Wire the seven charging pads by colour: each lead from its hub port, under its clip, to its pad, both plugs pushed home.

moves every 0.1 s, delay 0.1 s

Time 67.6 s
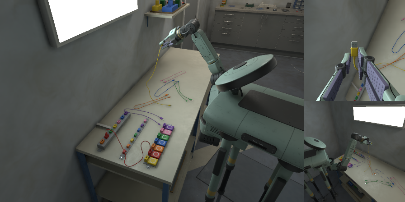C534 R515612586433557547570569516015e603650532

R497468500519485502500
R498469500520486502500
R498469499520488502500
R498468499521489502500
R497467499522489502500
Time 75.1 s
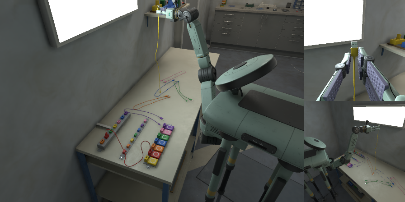C534 R511566603433507574574500567015e581643531

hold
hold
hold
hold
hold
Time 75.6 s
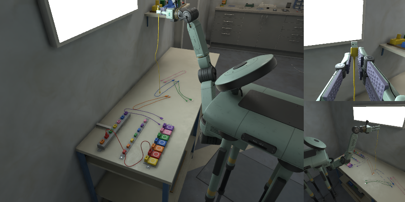C534 R511566603433507574574500567015e581643531

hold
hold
R507500496500496500500
R515501491500492500500
R521501489500489500500
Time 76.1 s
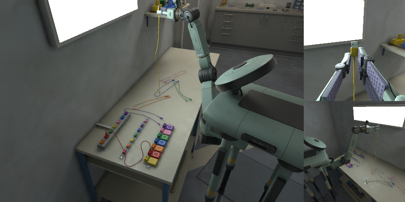C534 R512566602431507572572500570015e582643532

R522502489499488500500
R522502488500488501500
R522501487501488502500e510511506
R522501488502488502500
R521502487502489502500
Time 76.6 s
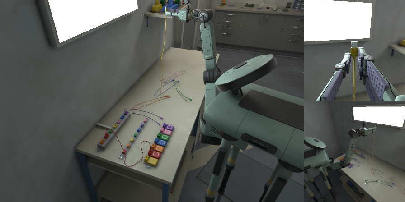C534 R524566595417504555555501583015e589648534

R521505485501489502500
R518508482500489500500
R511517477499491496500
R504525473497494491500
R495532471494497487500
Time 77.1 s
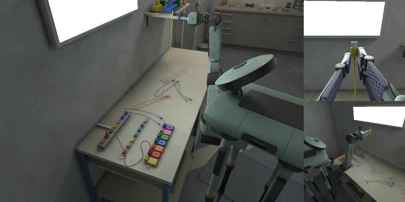C534 R533572585408506540540500592015e596655537

R490537470492498483500e503502500
R487539469492499482500e500499500
R487538470493500482500e500498499
R487539469494499481500
R486540468496498480500e504495496
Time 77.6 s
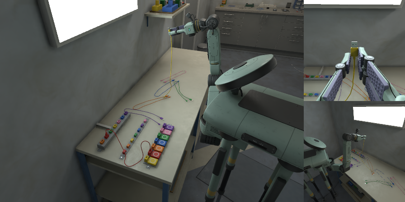C534 R528592569414537536538500592015e598657537

R485540468498496480500e509493494
R485541467499495480500e512491492
R485542467501493480500e509493493
R484543466503490480500e507492493
R482543467504487480500e501494496
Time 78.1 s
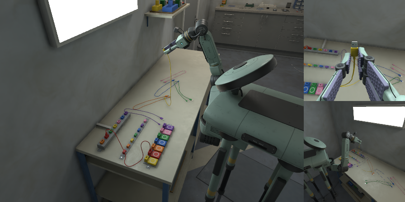C534 R520614551431566529528487595015e603655535

R482541468505486481500e492498502
R481541468506484482500
R481541468505483482500e489497502
R479543469503484483500e490492498
R478543470501487484500
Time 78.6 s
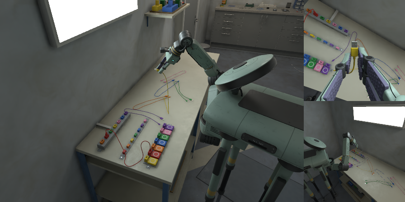C534 R509637534451585520494473596015e599653535

R476544471499489485500
R473543472498492486500
R471543474496496487500
R470542476495499488500e462503506
R469542478494503489500e458505505
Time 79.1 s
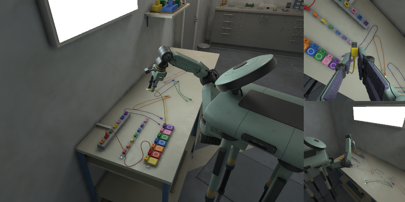C534 R496661519472595512474481595015e587650536

R466543479494506490500e458504502
R465542480494508490500
R466540482494509490500
R467538485495511491500
R469535488496512492500
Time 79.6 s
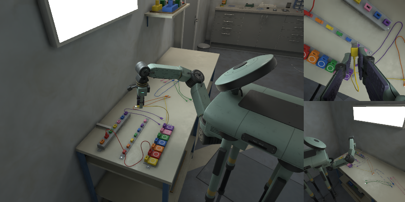C534 R477683508494600503484496599015e564652536

R471531490496512493500
R474527492497512494500
R476525494498512495500
R476524495498512495500
R475524496498513494500
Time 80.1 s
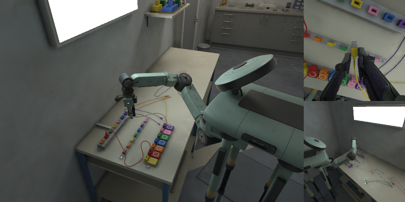C534 R463699503507600497506502600015e545656532

R475524496499513494500
R475524496500514494500
R476523497500514495500
R479521498500512495500
R484516498501509496500
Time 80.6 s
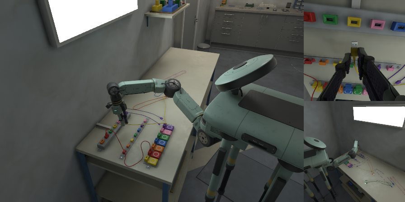C534 R449713501519598492533501594015e525664525

R491509498501506498500
hold
hold
hold
hold
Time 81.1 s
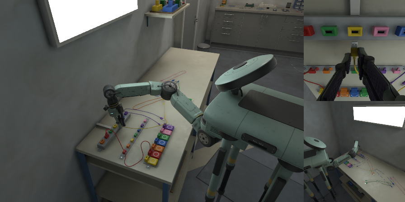C534 R447715501520598492538500592015e522665523

hold
hold
hold
R498506502
R496510503
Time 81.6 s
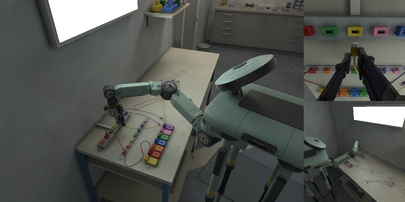C534 R447716501520598492538500592015e522665523

R494508503
R494503502
R496499502500499501500
R497496502501500502500
R496493502502500504500
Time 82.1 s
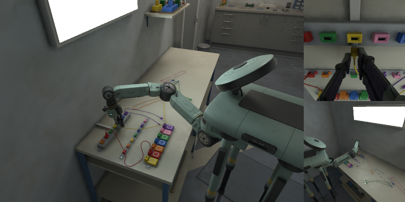C534 R445718502520598492537500593015e521667522

R495490502503500506500
R494490503503500508500
R493491503503500508500
R493492503502500507500
R493493503503500507500
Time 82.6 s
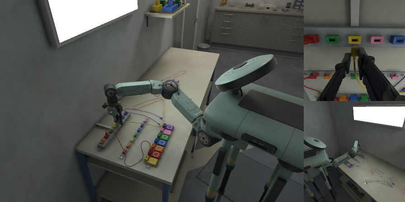C534 R442714503510599496537500593016e524664523

R492494504503500508500
R492496503503500507500
R495498502
R498498501500500502490
R500495500500500501500
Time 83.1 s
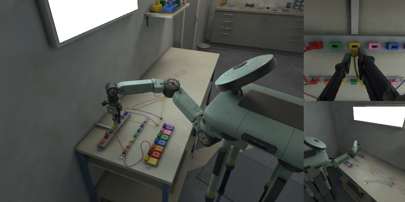C534 R439712504500600500538500593015e526661524

R501493500500500501500
R498496502496500505500
R494500505492500508500
R494503504494500508500e510512513
R496504501499500506500e506512510
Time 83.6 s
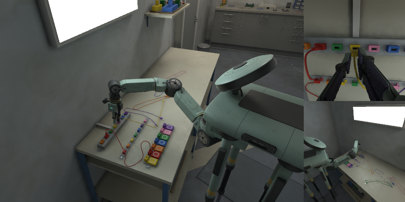C534 R438710506492599493537509592014e530662527

R498504499e503510506
R499503499e499506502
R500503500e499504501
R500502500e500503501
hold
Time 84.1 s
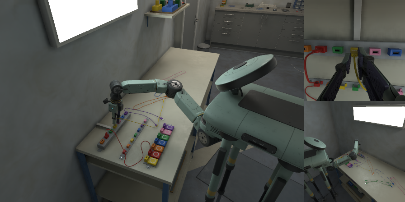C534 R437711505488599494537510592014e531666530

hold
R501501500
R502501500
R503501500
R504501501
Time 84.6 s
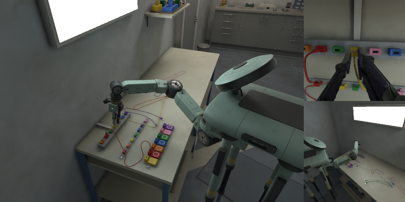C534 R437711505488599494537511592014e531667530

R502501503500500499500
R502501504501500497500
R500501503503500493500
R498501502504500491500
R497503500504501492500
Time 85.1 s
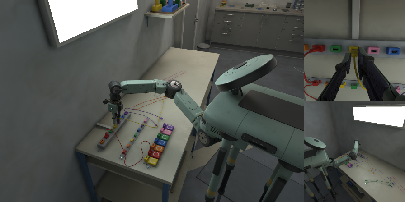C534 R437711506493600495537507593014e530666529

R497504499504501495500
R498503500503500498500
hold
hold
R500506501
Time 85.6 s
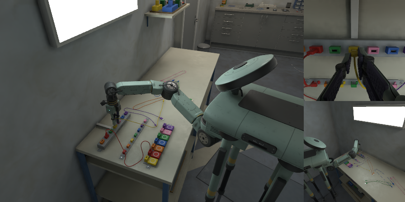C534 R437712505500600500538501593014e524665524

R500510501
R500512501
R500514501
R499514501
hold
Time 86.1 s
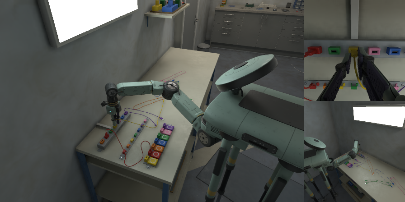C534 R437714505498600500538501593014e525666525

hold
R500507501
R500504501
R500501501
R500498501500500499500
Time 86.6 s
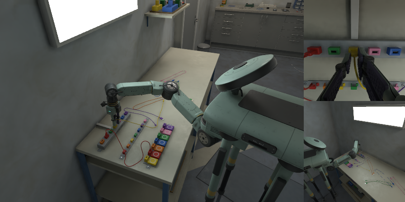C534 R437714505499600500538500593014e524666525

R500497501
hold
hold
R500498501501500500512
hold
R500491501
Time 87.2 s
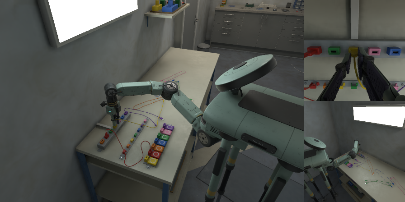C534 R437714505500600500537500593015e524666525

R500482500
R501472498
R504467497
R510468496
R515472495
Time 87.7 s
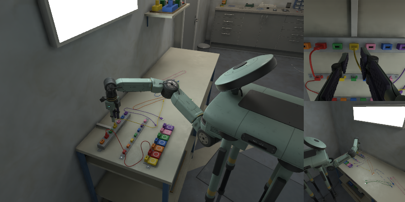C534 R437703505500600500537500593027e524661522

R515479494
R511488495
R506495498
hold
hold
